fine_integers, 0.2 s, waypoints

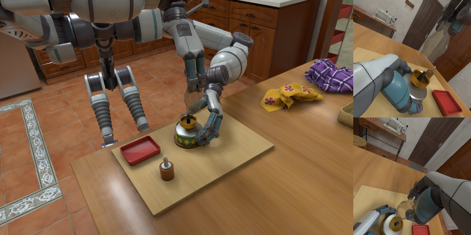R 687 149 1055, 1 1 -100, 98 -19 1, 28, tips 21 33 153, 34 82 155, 9 80 154. L 658 149 866, 17 -87 -47, -98 -19 -1, 84, tips 23 -7 153, 30 -112 154, 6 -112 154. Base. Camera 1278 -120 1388, -77 28 -57, 38 92 -7
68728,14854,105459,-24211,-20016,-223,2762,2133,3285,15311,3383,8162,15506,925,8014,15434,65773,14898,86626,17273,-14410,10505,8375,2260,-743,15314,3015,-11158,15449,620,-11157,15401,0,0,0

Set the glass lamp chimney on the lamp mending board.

72656,16234,105059,-27514,-15461,-187,1328,2323,4483,15006,3282,7491,15330,918,7650,15239,65722,14932,86489,17379,-14413,10471,6905,2148,-2455,15314,2968,-10082,15537,600,-10413,15398,1,-49,0
